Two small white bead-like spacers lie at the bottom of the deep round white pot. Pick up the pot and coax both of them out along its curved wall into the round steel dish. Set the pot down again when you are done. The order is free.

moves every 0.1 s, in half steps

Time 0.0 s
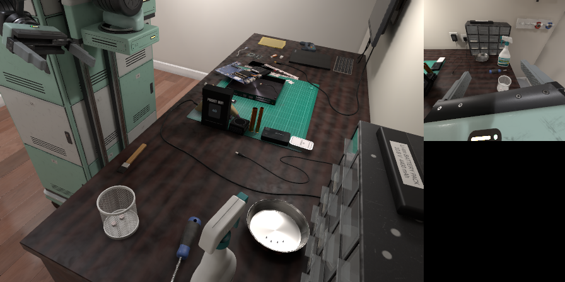C537 R429562389583525450456472414110e402466433

R500498502
R503498493502502502500
R506500480507506505500
R513504463514510509500
R518508449521516512500
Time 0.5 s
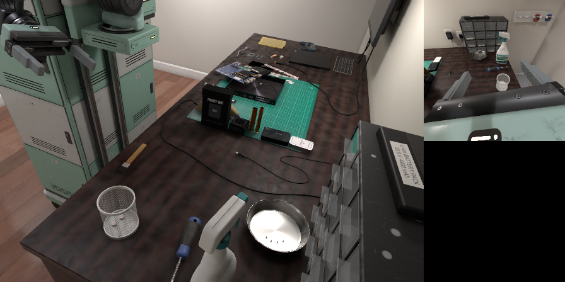C537 R431563384580531448454476415110e406464433

R523518440525520513500
R528532437527524515500
R529550441528524517500
R531568451529524514500
R529588462527524513500
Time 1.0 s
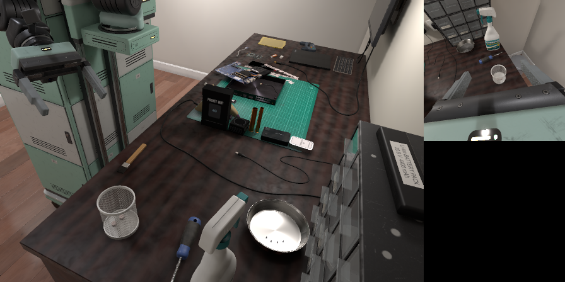C537 R438574368564554445440490421110e417464430

R527600470525522511500
R526608478523520512500
R524612485518518511500
R521606492516514507500
R516592497511512506500
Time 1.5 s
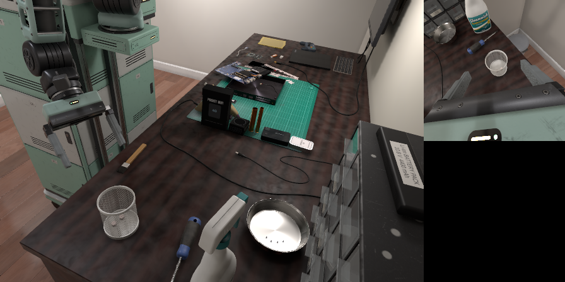C537 R445604362548570447427499432110e425478412

R512570498509510504500
R508546500
R504526501502502502500
hold
hold
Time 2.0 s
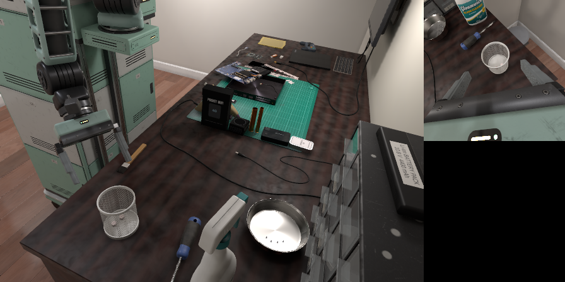C537 R446614362545573448425500434110e428487404

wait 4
R499496504
hold
hold
R500498500
R504510491
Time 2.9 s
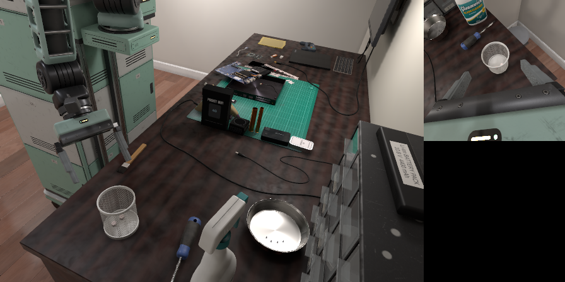C537 R446613362545573448425500434110e428487404

R511524482
R519540472
R526546466
R529550463e514552469
R528548466
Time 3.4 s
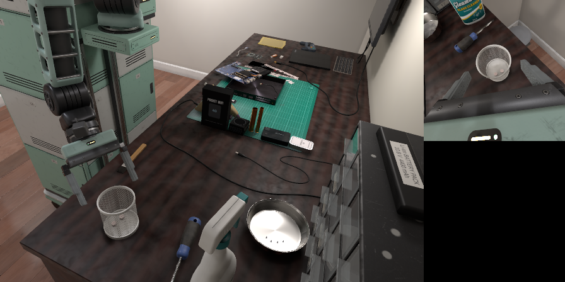C537 R452624354545573448425500434110e432497398

R527542470
R525536474
R516526480
R510518488
R505508495
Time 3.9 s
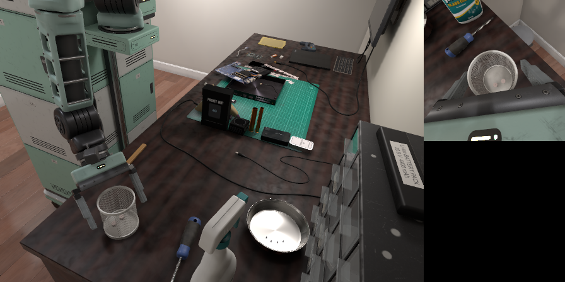C537 R457633347545573448425500434110e435507393

hold
R500498502
R500498502500500500460
hold
hold
hold
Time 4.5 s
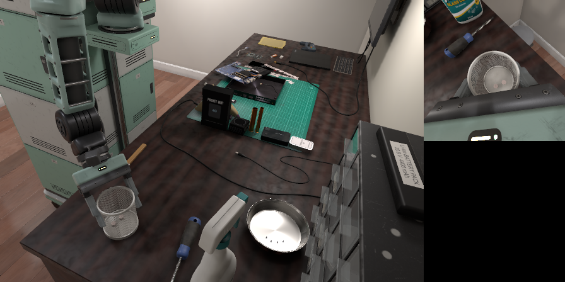C537 R457634347545573448425500434077e435507393

hold
hold
R498498502500500500492
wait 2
R501482504
R504466507
R516450517507494507500
R528444529516488517500
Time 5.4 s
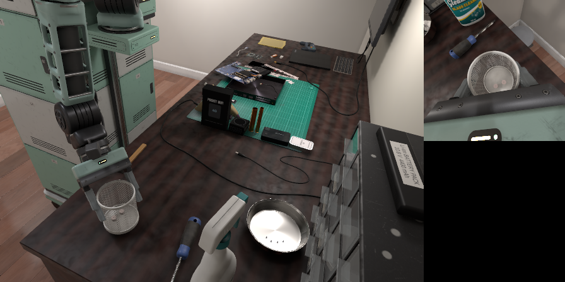C537 R459628349544575450425500433077e436501396

R542450534518482529500
R552464534520476537500
R563474530515476542500
R570478525507476544500
R584486520500474543500
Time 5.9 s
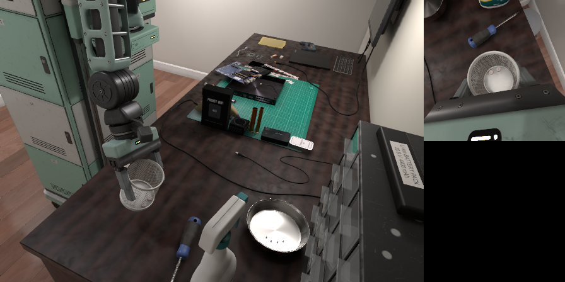C537 R471620356527591468440490421077e450487407

R590490512494474542500
R595496505489476539500
R598498499485476536500
R602500490480474533500
R601500484475474529500
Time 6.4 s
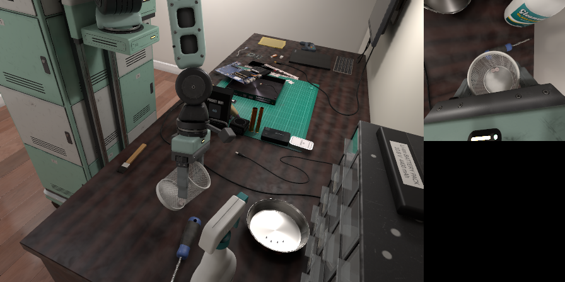C537 R498619356500592462470463412077e479491418

R604502477473474526500e617556564
R602504471470474524500
R601506465467474521500
R598504460467472517500
R597506454466470513500
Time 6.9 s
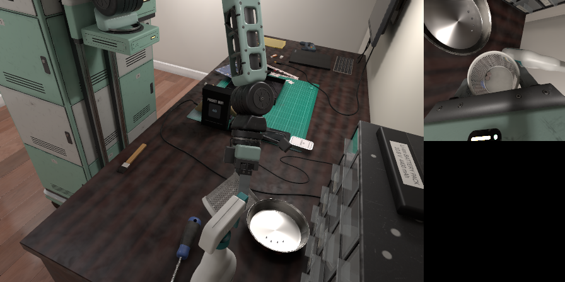C537 R523621349493580440498440420077e504508432

R592506451464470511500
R574504454467474509500
R556502464475480505500e541584543
R528500478486488501500e524554526
hold
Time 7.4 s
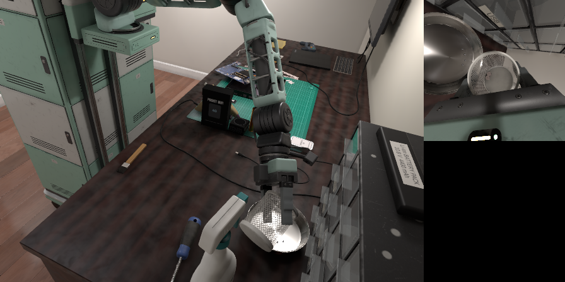C537 R543622338503561420520422441077e517529443

R495496497
hold
hold
R498498502
R500502502498494509500
R502508502497482525500
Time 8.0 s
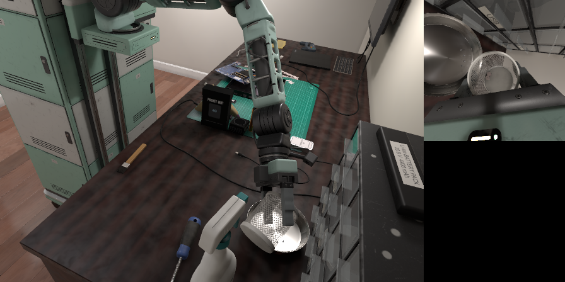C537 R543622338504560420522422442077e517530443

R505514503495472538500
R506516501493468544500
R507518505491468545500
R507516505488470541500
R507510507489476535500
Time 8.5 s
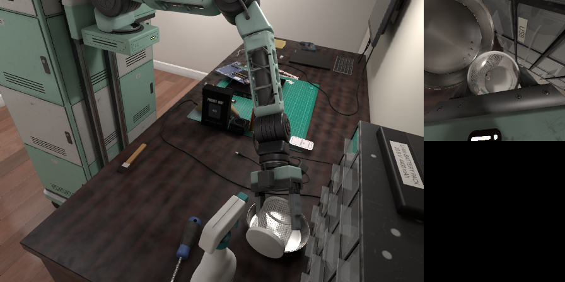C537 R545627338504556417564434459077e518535443

R505508505488480533500
R505506505489482529500
R506506507491484526500
R504504507491486524500
R501502506490488522500
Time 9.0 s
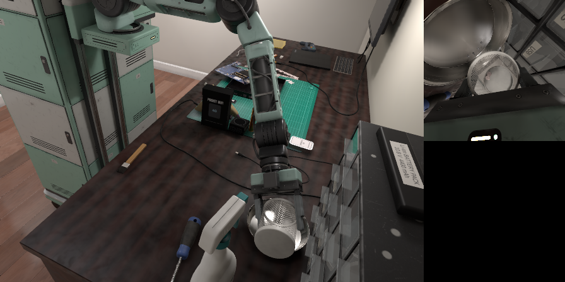C537 R547630339504550413583450475077e519541446

R501504506490488520500
R503502505491490518500
R503500505491492516500e506522517
R501498504491492516500
R501498506491492516500
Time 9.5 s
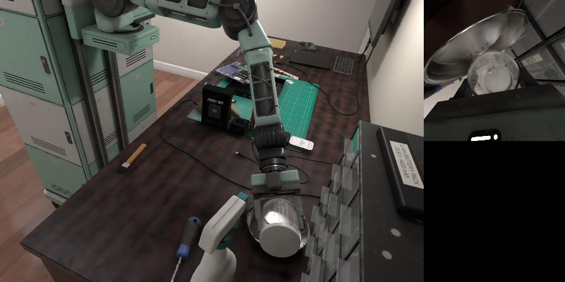C537 R547631340504543410593465488077e520546449

R501496506491494514500
R499496504491494514500
R499496504490494512500
R499494504490496512500
R501494506490496510500
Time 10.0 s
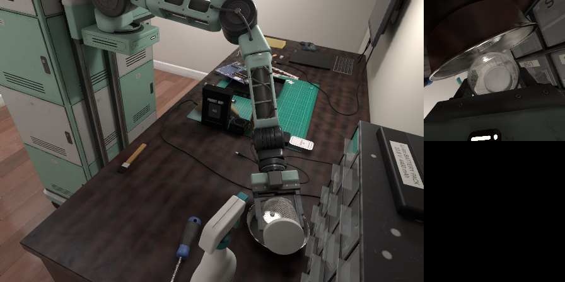C537 R548631341504536407597476495077e521550452

R501492506490496510500
R499492506490496510500
R499488504489498508500
R499488504489498508500
R499486504489498506500
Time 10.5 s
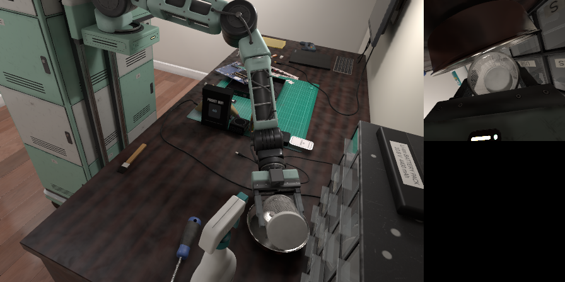C537 R548629342504528404599484500077e522553454

R499486506489498506500
R499488504
R498492502
R498494500498500500500
hold
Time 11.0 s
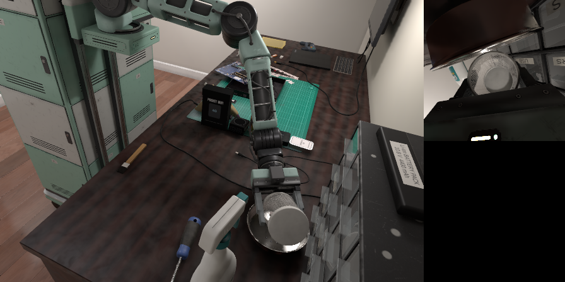C537 R548627342504523403599488502077e522554456

hold
R493484504507504496500
R487472505517510493500
R475466505528520488500
R462470506537526482500
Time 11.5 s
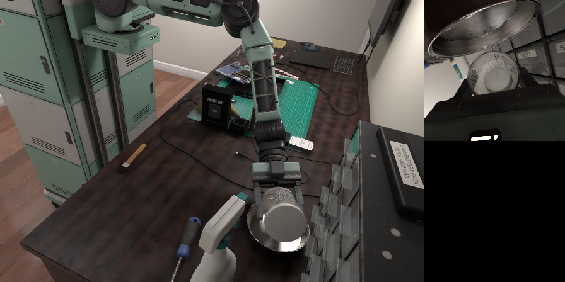C537 R545623343498533406598484493077e522543454

R450472506540530478500
R438476508542532473500
R431480510541534469500
R422482510540536467500
R418486510536536466500e429412433
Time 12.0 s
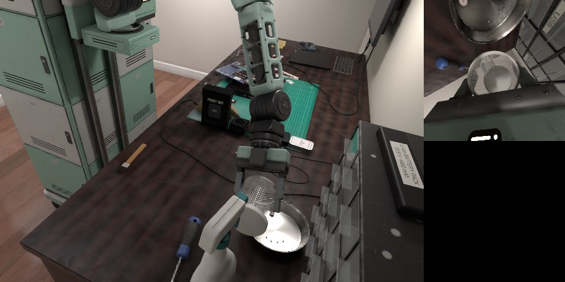C537 R530618345487567427585469457077e510514437

R416486509533538463500e424422436
R416490511529538462500
R412492510527538462500
R412494510525538460500
R414494507522540459500
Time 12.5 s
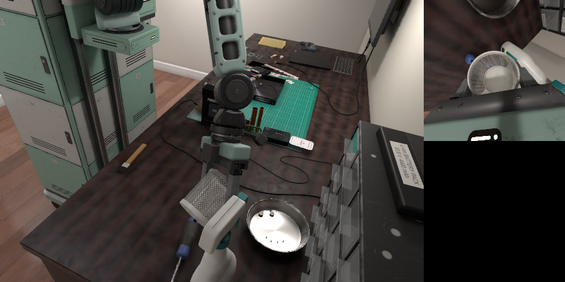C537 R508616347493587451551461423077e488496422

R418496508520540459500
R420496508518540460500
R422498506516542458500
R424498505514542456500
R427500504512542457500
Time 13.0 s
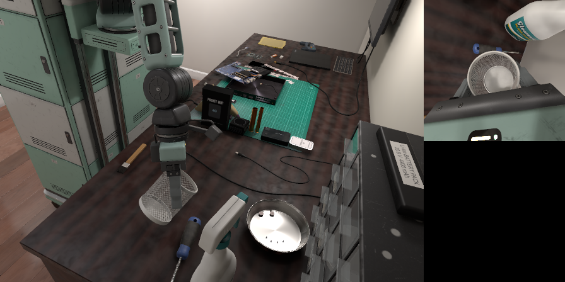C537 R487616348513593465504464407077e460488409

R431500504510544457500
R439500502508544458500
R441502502505544456500
R447504500505542456500
R451506500503544456500
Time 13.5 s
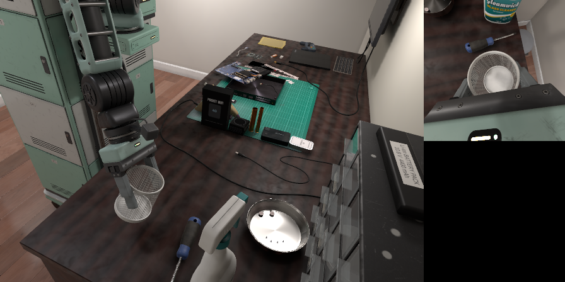C537 R471617348534586462455479413077e432489402

R453510499501544457500
R453518499500542459500
R451540500500534467500
R453560501498524478500e445570470
R470562502498512490500
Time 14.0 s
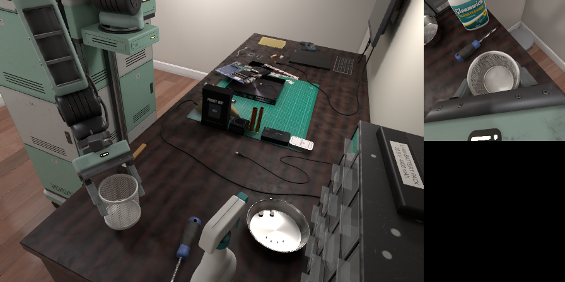C537 R459626347545573449425499434077e415501397

R488548500
R498532502
R500518502
R500508502
R498500502
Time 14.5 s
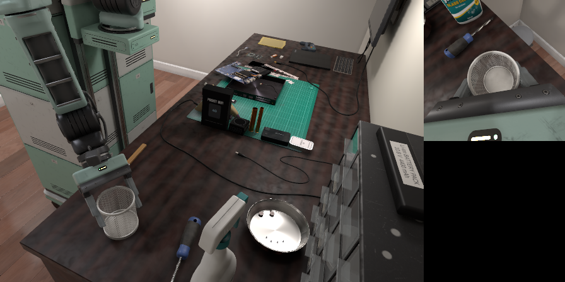C537 R457634347545572448424500435077e414509393

hold
R498500502
R498500502500500500533
hold
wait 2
R500498502
